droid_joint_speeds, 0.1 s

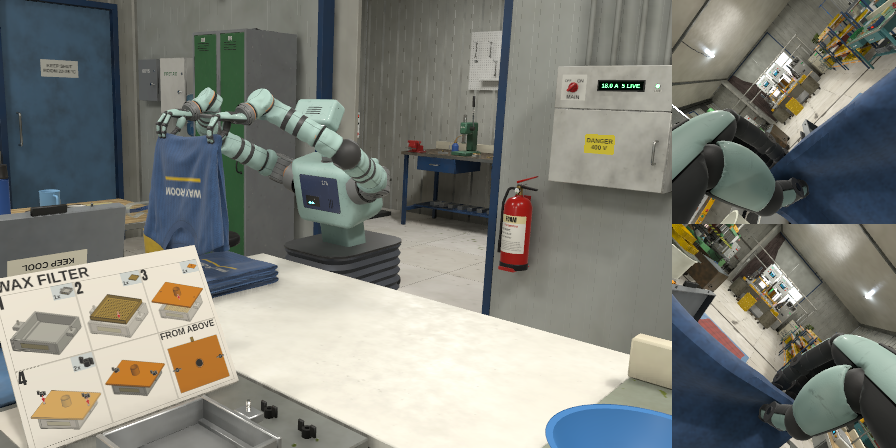R joints 120 48 -64 71 79 -85 77, 703 -103 1252, 50 1 -87, 87 0 50, 5, tips 14 31 104, 19 48 105, 4 49 104. L joints 116 50 -58 73 78 -88 75, 702 130 1252, 50 0 -87, -87 -1 -50, 4, tips 14 -31 104, 17 -48 105, 4 -48 105. Torso joints 175. Base. Camera 1838 1620 1386, -73 -66 -19, -67 74 3

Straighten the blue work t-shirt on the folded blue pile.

[0.15, -0.25, 0.04, -0.59, 0.46, -0.29, -0.34, 1.00, 0.000, 0.000, 0.000, 0.000, 0.000, 0.000, 0.000, 0.000, 0.000, 0.16, -0.25, 0.04, -0.63, 0.49, -0.28, -0.29, 1.00, 0.000, 0.000, 0.000, 0.000, 0.000, 0.000, 0.000, 0.000, 0.000, 0.000, 0.000, 0.000, 0.00]
